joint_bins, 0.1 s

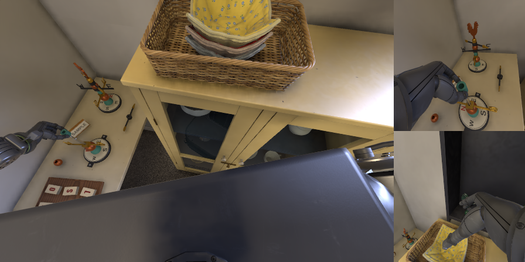R joints 12 131 39 106 -52 59 -108, 395 -188 814, 31 59 -74, 94 -30 16, 81, tips 13 -10 103, 18 89 104, 3 90 105, -11 90 102, -24 88 86. L joints 43 92 -81 108 33 -15 92, 434 428 214, 16 -37 -91, -92 -40 0, 8, tips 13 -24 104, 13 -52 105, 6 -38 53, -9 -35 47, -18 -35 43. Torso joints 863. Base. Camera 111 -10 750, 41 -8 -91, -19 -98 0

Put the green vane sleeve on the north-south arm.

128 128 128 128 128 128 128 255 128 128 128 128 128 128 128 128 128 128 128 128 128 128 128 128 127 128 126 127 129 129 0 128 128 128 128 128 128 128 128 128 128 128 128 128 128 128 128 128 128 128
